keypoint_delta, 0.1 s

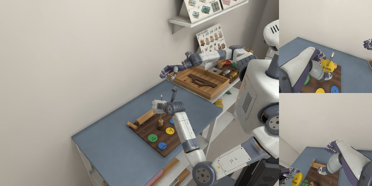R 142 696 1054, -58 55 -60, -72 0 70, 68, tips 15 6 125, 21 88 126, 4 88 125, -12 89 122, -28 91 109. L 90 770 869, 20 68 71, 97 -2 -26, 34, tips 15 -12 125, 15 -79 125, 6 -44 67, -10 -42 59, -21 -40 54. Base. Camera 1009, -3 61 79, 100 5 0

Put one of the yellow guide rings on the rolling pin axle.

R500500500503500497497500503t500500500i500500500m500501500r500501500 L500548500485500504515500496t500494500i500506500m500500500r500500501l501500501 B500500500
